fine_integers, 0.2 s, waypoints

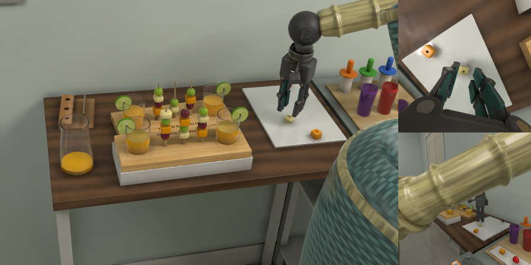R 600 -296 64, 0 0 -100, 93 37 0, 32. Base. Camera -300 770 955, 62 -51 -59, -60 -80 7
60049,-29584,6409,-17667,-25933,52,3193,0,0,0

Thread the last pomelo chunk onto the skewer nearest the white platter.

59795,-29560,4319,-17696,-25920,37,3192,62,2,-3
